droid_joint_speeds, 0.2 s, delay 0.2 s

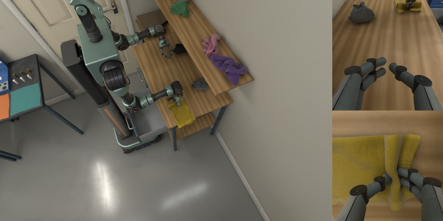R joints -1 -3 100 -2 -99 -95, 414 -220 821, 0 1 -100, -7 100 1, 12, tips 0 -1 144, 12 26 146, -12 31 146. L joints 13 17 81 63 -92 0, 502 184 901, 6 -72 -69, -100 -3 -6, 5, tips 0 11 145, 12 -11 146, -12 -10 147. Torso joints 807. Base. Camera 159 -882 2148, 10 43 -90, 93 -35 -6

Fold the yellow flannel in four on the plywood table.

[0.01, -0.01, 0.04, -0.02, -0.05, 0.00, 1.00, 0.000, 0.000, 0.000, 0.000, 0.000, 0.000, 0.000, 0.000, 0.000, 0.00, 0.00, 0.00, 0.00, 0.00, 0.00, 0.96, 0.000, 0.000, 0.000, 0.000, 0.000, 0.000, 0.000, 0.000, 0.000, 0.000, 0.000, 0.000, 0.00]
